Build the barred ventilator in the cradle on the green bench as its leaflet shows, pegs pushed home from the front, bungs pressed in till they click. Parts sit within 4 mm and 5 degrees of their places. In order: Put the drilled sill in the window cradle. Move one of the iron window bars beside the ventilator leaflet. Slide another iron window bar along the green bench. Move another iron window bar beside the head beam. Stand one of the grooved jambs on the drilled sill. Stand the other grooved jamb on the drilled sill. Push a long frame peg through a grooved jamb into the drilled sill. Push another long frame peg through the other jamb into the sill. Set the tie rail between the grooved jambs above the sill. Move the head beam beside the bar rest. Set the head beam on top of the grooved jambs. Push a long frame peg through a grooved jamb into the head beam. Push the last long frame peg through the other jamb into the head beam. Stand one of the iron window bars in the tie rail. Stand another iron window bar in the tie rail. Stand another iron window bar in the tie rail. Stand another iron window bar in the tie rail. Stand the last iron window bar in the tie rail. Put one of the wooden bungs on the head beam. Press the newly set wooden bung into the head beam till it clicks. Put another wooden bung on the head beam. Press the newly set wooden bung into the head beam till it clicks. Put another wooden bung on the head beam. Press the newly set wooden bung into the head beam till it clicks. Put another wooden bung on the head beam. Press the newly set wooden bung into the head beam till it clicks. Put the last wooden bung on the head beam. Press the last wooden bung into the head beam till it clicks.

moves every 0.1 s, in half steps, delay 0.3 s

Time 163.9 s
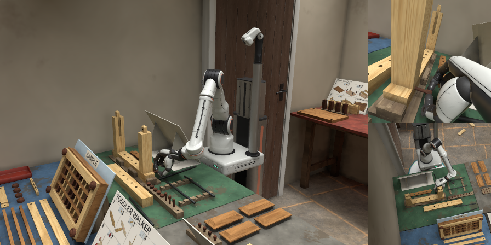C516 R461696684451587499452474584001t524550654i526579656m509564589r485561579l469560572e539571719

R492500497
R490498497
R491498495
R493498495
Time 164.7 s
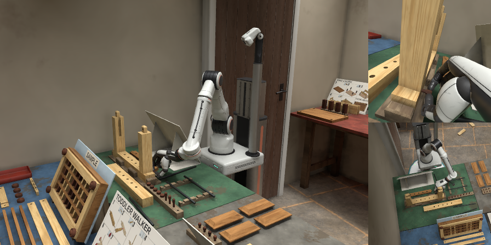C516 R457696681451587499452474584001t524550654i526579656m509564589r485561579l469560572e537572717

R492498497
R490498497
R492500497t502507497i500495498
R502498502
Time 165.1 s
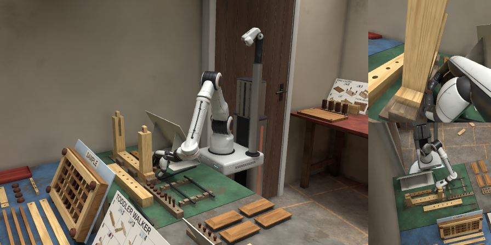C516 R455696680451587499452474584001t524550654i526579656m509564589r485561579l469560572e536573717

hold
hold
hold
hold
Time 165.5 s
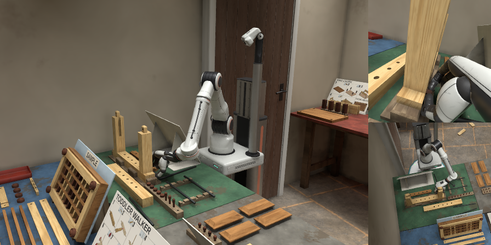C516 R454696680451587499452474584001t524550654i526580657m509564589r485561579l469560572e536574716

hold
Rt502505498i501496498
R498498502t500502499i500499499
Rt500499500i500501500
Rt500499500i500501500
Rt501498500i500502500
R504498502t501498500i500502500
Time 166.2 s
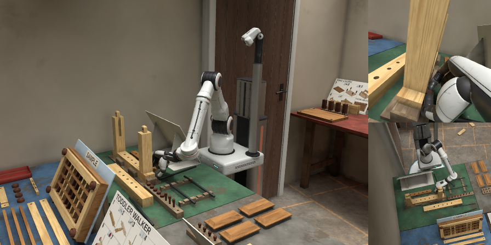C516 R454696680451587499452474584001t524550654i526580657m509564589r485561579l469560572e536573716

R530496516502498500500t501494501i499507500m500499503r500499502l500499502
R557492525506494499500t500493501i499508500m500499508
R563478514514488498500t500496500m500499508r500497508l501497507
R552468490523480497500t500499500m500500509r500498505l502496506
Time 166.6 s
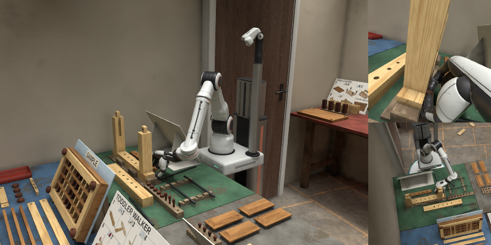C516 R454696680451587499452474584005t524547654i526582657m509564589r485561579l469560572e536573716

R539466475527478497500t500501500m500499508r501496506l501498507
R530468469529478497500m500500503r501498505l501500505
R525470463529476495500m500500503
R521472460529476495500r500500503l501500502
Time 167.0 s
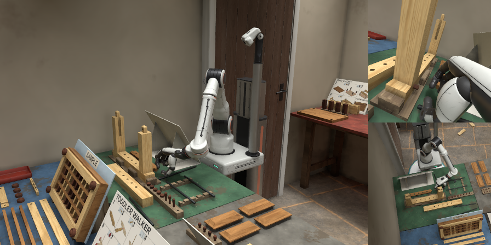C516 R466692681452588504444466575014t524542654i525590657m509563598r486558586l469556579e543570720

R519478460529478497500r499501502
R517484458529476497500m500500501r499501502
R513488457529476497500
R512490455529476497500
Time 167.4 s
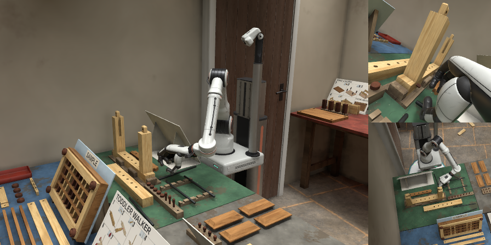C516 R472685674453587514431454556013t524543655i525590657m509562604r487556591l470556584e546570719

R510494455527476497500
R507494457527478497500
R508494455527476497500
R508496453527476497500
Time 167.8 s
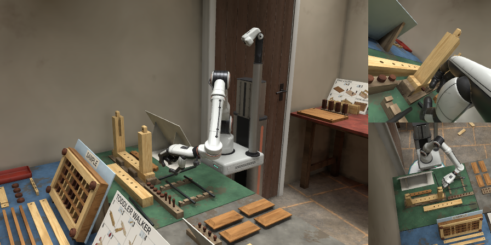C516 R475682665452584525422445531013t524543655i525590657m509562605r486557593l470556584e548572714

R510494455527478497500
R510492453529478497500
R510492453529478497500
R510492455527478497500
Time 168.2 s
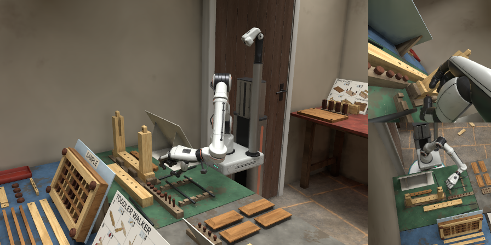C516 R477681655448579534417444505013t524543655i525590657m509562605r486557593l470556584e550575709

R510490453527478497500
R510490453527478497500
R510488455529478497500
R510488455529478497500
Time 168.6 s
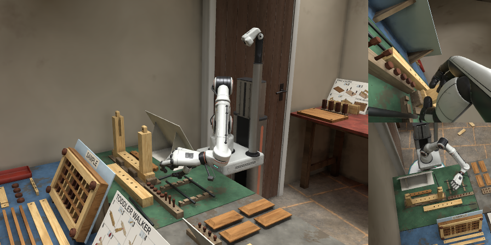C516 R478679645444571543417448479013t524543655i525590657m509562605r486557593l470556584e551579705

R510488455527478497500
R508490455529478497500
R505490456529478497500
R507490457527478497500
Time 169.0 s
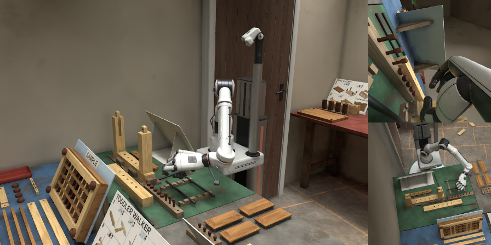C516 R480677634438562549422457455013t524543655i525590657m509562605r486557593l470556584e552581701

R510490455529478497500
R510492455528478499500
R510494453528480499500
R512498453528480499500
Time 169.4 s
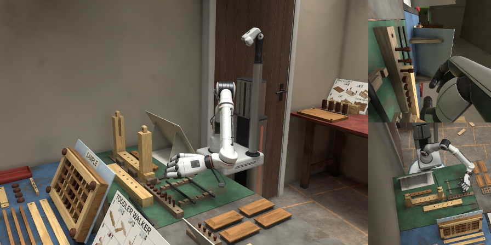C516 R481674624431552551430472435013t524543655i525590657m509562605r486557593l470556584e553584698

R514500451528480499500
R514502451528480501500
R512510451528478501500
R508518455528480501500
